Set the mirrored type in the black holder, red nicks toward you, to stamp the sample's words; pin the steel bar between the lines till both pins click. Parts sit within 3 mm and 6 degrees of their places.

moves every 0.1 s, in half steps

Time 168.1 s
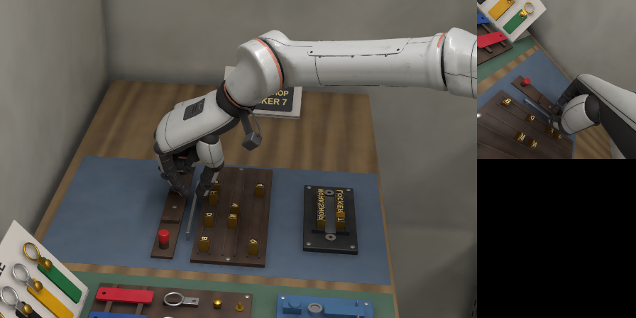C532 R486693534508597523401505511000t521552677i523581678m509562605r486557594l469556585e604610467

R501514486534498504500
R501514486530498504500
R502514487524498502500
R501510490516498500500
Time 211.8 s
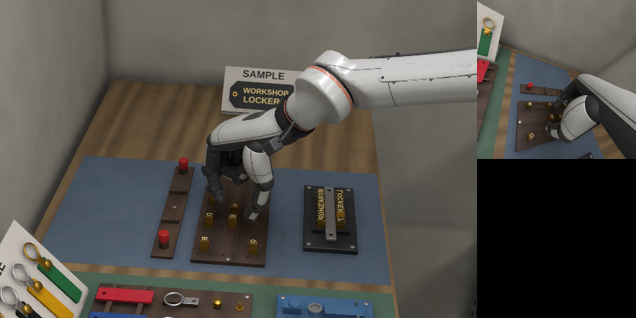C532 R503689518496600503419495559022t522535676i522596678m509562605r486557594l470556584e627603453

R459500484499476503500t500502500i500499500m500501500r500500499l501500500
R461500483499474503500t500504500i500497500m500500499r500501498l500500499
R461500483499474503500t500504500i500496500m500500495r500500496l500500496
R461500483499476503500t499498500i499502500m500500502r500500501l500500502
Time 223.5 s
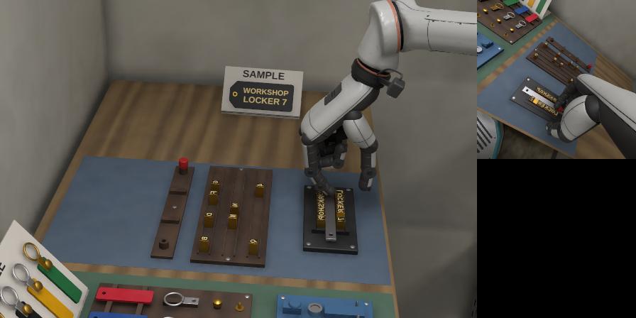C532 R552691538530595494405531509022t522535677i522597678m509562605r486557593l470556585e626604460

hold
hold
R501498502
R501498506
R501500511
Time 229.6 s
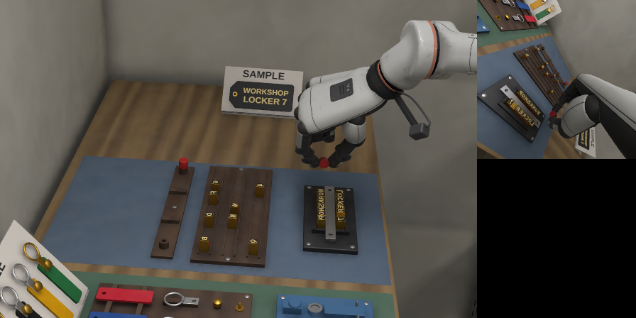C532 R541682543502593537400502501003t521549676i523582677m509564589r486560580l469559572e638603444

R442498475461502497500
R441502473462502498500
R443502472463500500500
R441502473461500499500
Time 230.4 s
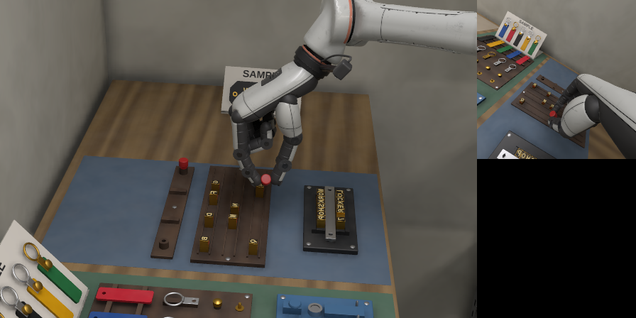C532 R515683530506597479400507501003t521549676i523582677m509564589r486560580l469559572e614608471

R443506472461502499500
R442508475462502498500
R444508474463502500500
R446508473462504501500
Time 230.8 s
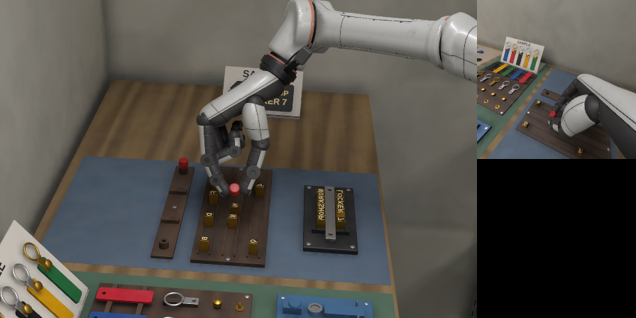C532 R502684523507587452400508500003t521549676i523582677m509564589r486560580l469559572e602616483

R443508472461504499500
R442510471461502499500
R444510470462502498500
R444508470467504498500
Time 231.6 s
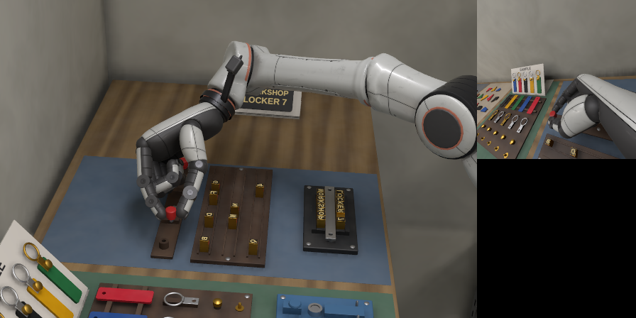C532 R477688510508559420401510498003t521549676i523582677m509564589r486560580l469559572e583635496

R491538492
R499526498
hold
hold
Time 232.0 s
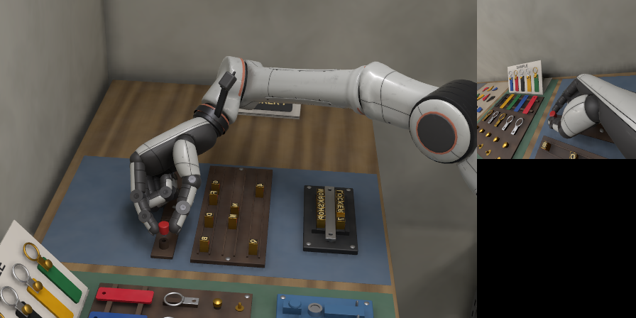C532 R475694509507559420400510499003t521549676i523582677m509564589r486560580l469559572e582636496

hold
R500502500503500494500
R498504501506500490500
R499504498505500493500
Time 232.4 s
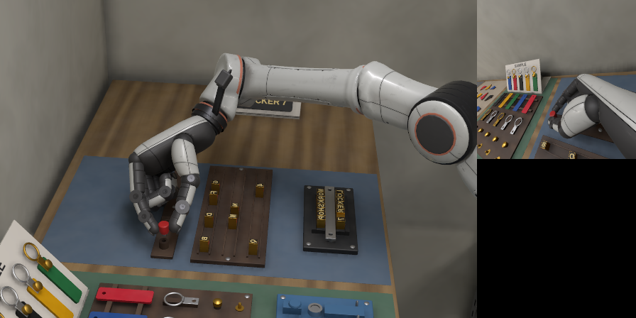C532 R475694510509560421401514499003t521549676i523582677m509564589r486560580l469559572e581637496

R501504497
R503506496500500500500
R503508496
R501506497
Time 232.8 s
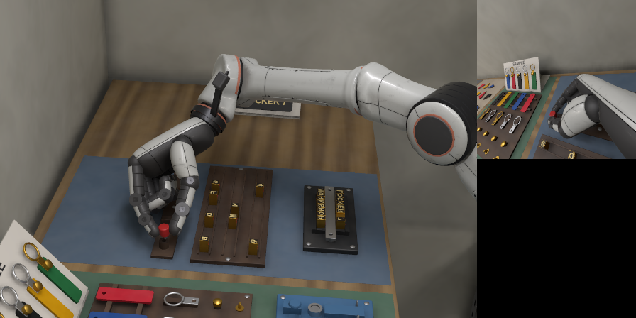C532 R475695509510561421401515499003t521549676i523582677m509564589r486560580l469559572e581637496

R501506497
R501506497
R501508497
hold
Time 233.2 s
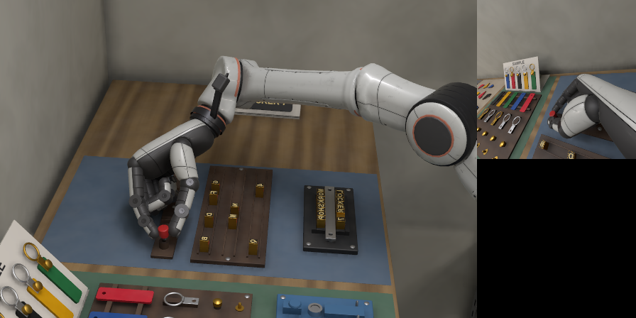C532 R475696510510561421401515499003t522549676i523582677m509564589r486560580l469559572e580638496

hold
R503502496
R503496496500500500500
R503496496492500507500
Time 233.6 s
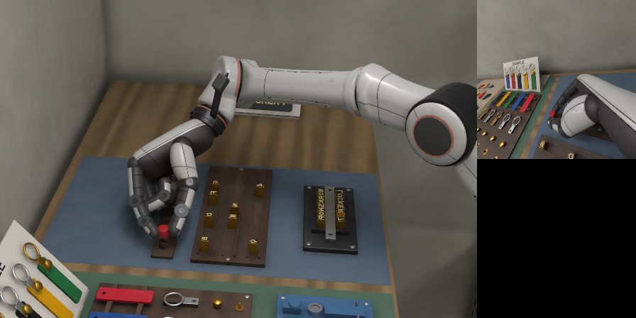C532 R475696510510561421401515499003t522549676i523582677m509564589r486560580l469559572e580638496

R503500496487500514500
R503502498492500509500
hold
hold
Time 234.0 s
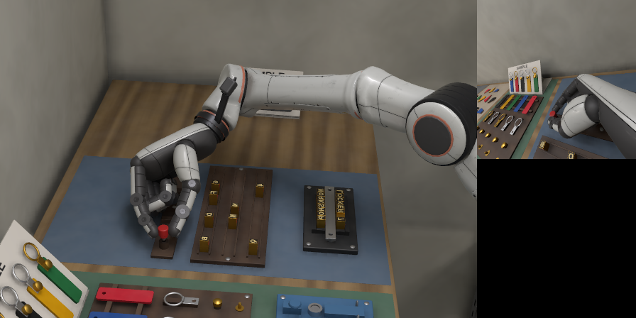C532 R475696509506556417400509498003t522549676i523582677m509564589r486560580l469559572e581638497

hold
R501502497
hold
R501504497
R503504496
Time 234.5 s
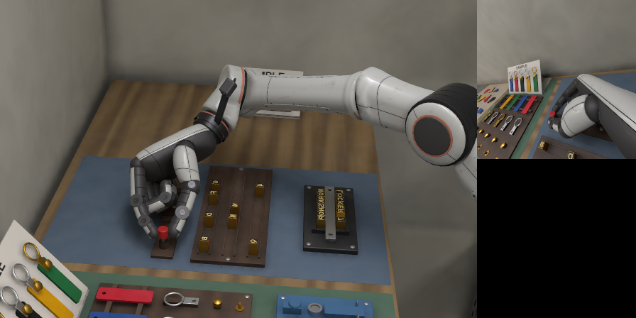C532 R475696509506556418400509498003t522549676i523582677m509564589r486560580l469559572e581639497

R503506496
R501506497
R501506497
hold
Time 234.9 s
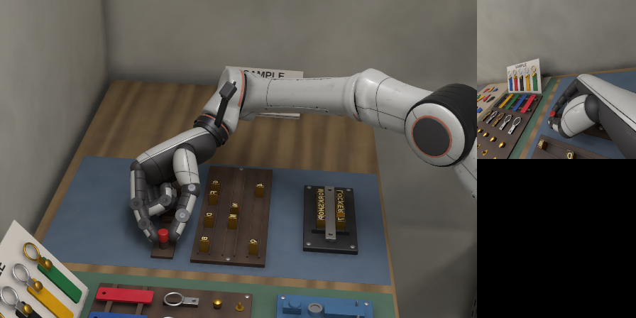C532 R475698509506556418400509498003t522549676i523582677m509564589r486560580l469559572e580639498

R503500496
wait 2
Rt500511496i502489496
Rt500504499i501496499
Rt500499500i500501500
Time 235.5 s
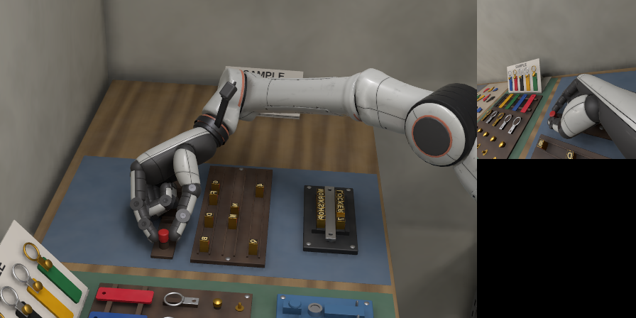C532 R475698509506556418400509498004t521548676i523583677m509564589r486560580l469559572e581639498

Rt500499500
Rt500498500i499502500
Rt500498500i499502500
Rt500494500i499507500m500499502r500499502l500499502
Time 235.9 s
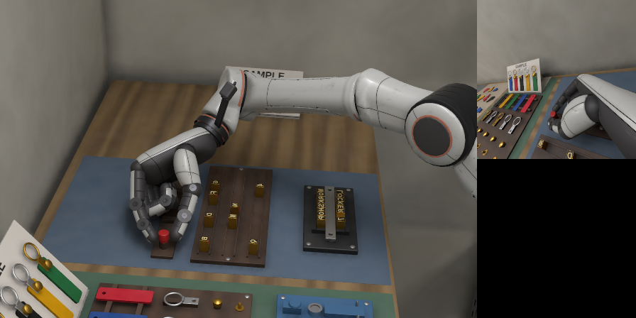C532 R475698509506556418400509498008t521545676i522585678m509564589r486560580l469559572e581639498

Rt500491500i499511500m500501505r500498506l500499503
Ri499510500m500499506r500498505l501497509
Rt500495501m500499511r500498509l501498507
Rl502497507
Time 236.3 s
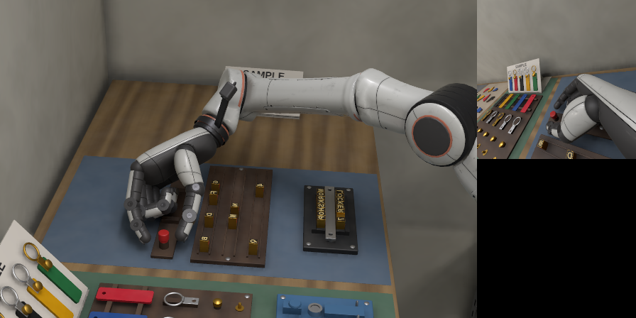C532 R475698509506556418400509498021t521536676i521597678m509562599r486557589l469556581e581639498

Rm499502505r500499506l501499504
R501500497501500502500m499500503
R503496496515502503500m500500503r500500502
R505490493530504504500
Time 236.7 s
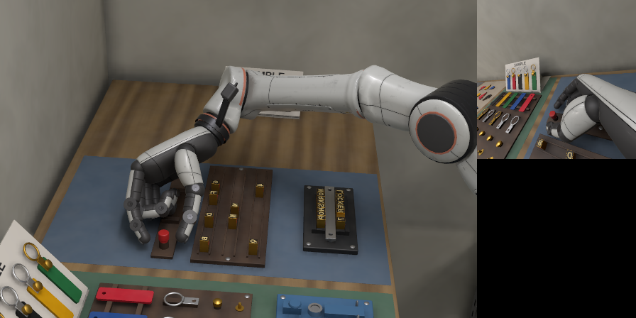C532 R475698509505560420400508499022t521536677i521597678m509562603r486557593l470555584e582637496

R503486489537504504500m500500502l500500501
R503490489539504503500
R503490489537504504500
R503490489537504504500
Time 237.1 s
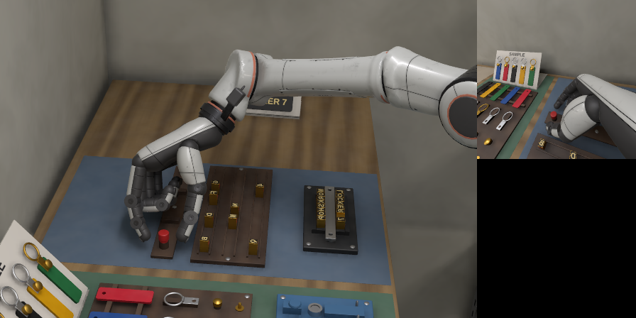C532 R475697509501581442400504505022t521536677i521597678m509562605r486557593l470555585e588625486

R502492487537504504500
R503492489539504503500
R503492489539504503500
R504492486537502504500
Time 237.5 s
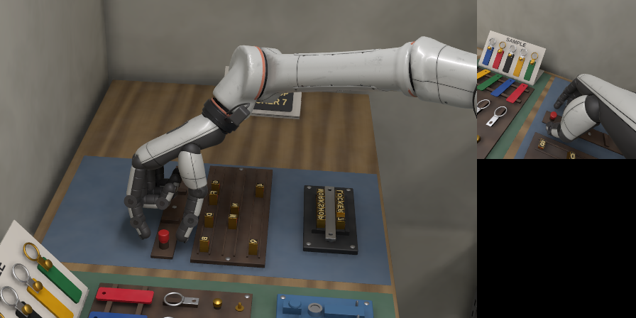C532 R475696508497594467400500508022t521536677i521597678m509562605r486557593l470555585e595616476

R504494486537502504500
R502496487537504504500
R501496486539504503500
R502496487536504503500
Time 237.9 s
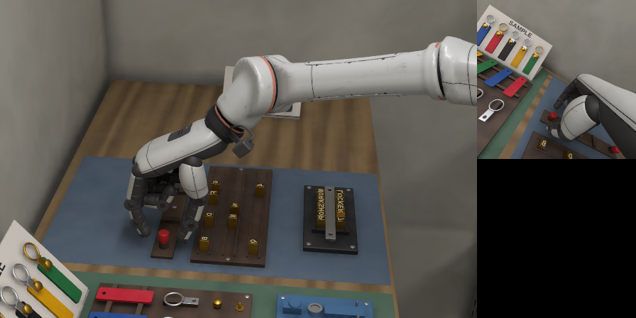C532 R475696507494600494401495510022t521536677i521597678m509562605r486557593l470555585e603610467

R501496490522502502500
hold
hold
hold
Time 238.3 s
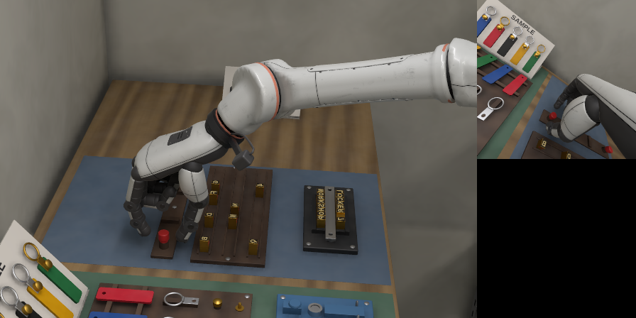C532 R475695507494600500401494510022t521536677i521597678m509562605r486557593l470555585e605609464

R502504499t500504500
R502508499t500506500i500493501
R502506499t500506500i500490501
R502502499t500505500i500495500
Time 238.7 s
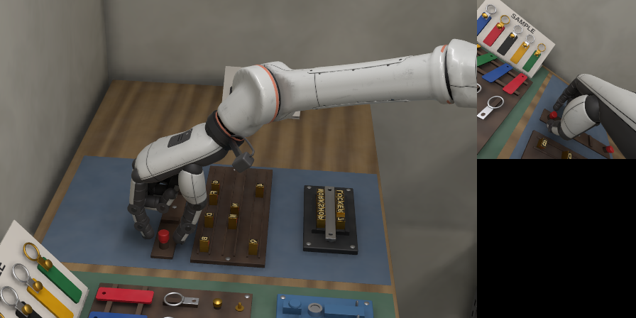C532 R475696507494600500401494510014t521541677i521592679m509562605r486557593l470555585e604609464

Rt500502499i500497499
Rt501512497i502488497m500500498r499501499l501501498
Rt500502500i500498500m500500501r499500500l501500500
Rt500501501i500497501m500500501r500500501
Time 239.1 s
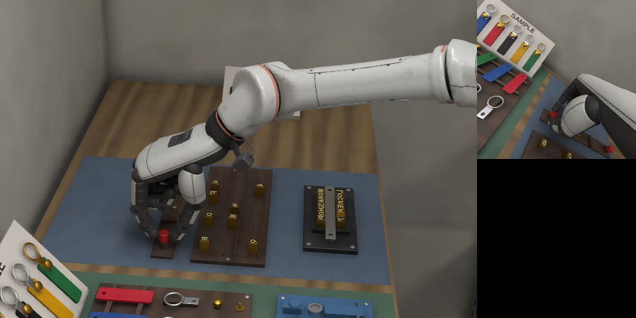C532 R476696508494600500401494510005t522547676i522585678m509562605r486557593l470555584e604609464

R501500497t500507498i501492497m500500499r500500499l500500499
Rt503526491i505473490m500499495r500500496l500500497
Rt504540483i507462482l501500496
Rm500500495r500500496l501501496
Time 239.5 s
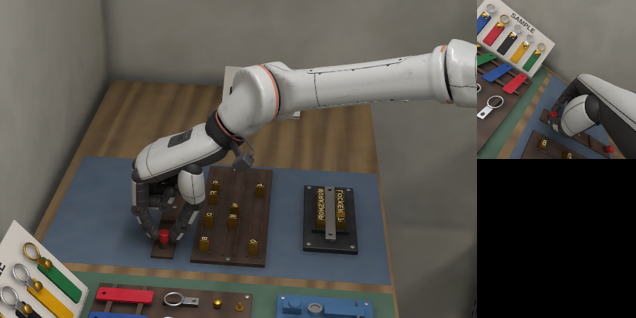C532 R475697508494600500401494510000t521550676i524581677m509561601r486557590l470555581e604609464

Rm500500495r500500496l501501496
Rt505538484r500501496l501501496
Rm500500496r500501496l501501497
Rm500500496r500501496l500501497
